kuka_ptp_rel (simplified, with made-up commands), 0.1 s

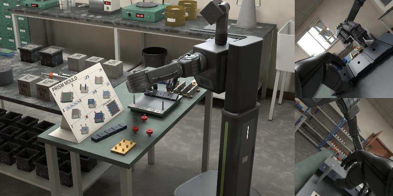R joints 78 25 -101 117 -61 20 130, 288 133 893, -18 48 -86, -30 81 51, 33, tips 13 17 105, 20 62 105, 5 62 105, -9 34 55, -18 33 50. L joints 83 87 -115 125 -17 25 76, 370 191 865, 17 -50 -85, -29 80 -53, 34, tips 13 -16 105, 19 -62 105, 4 -62 105, -9 -35 47, -18 -35 43. Torso joints 655. Base. Camera -1261 1658 1815, 69 -60 -41, -66 -75 -1

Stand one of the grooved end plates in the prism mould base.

R: PTP_REL {A1 -5.08, A2 0.83, A3 3.91, A4 -0.97, A5 2.75, A6 2.34, A7 -5.44}
R: GRIP(33.3)
L: PTP_REL {A1 -1.41, A2 -0.06, A3 0.20, A4 -0.93, A5 4.52, A6 1.91, A7 -4.87}
L: GRIP(19.2)
